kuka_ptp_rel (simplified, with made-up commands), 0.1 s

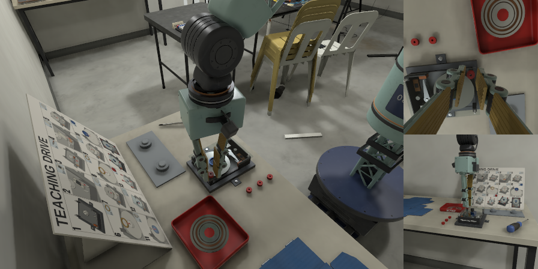R joints 8 55 79 0 46 96, 949 -135 855, 0 0 -100, 97 -24 0, 23. Torso joints 130. Base. Camera 1180 197 1360, -39 -62 -68, -84 55 -3

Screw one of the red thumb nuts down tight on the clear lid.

PTP_REL {A1 0.01, A2 -0.05, A3 0.07, A4 0.03, A5 -0.07, A6 -8.81}
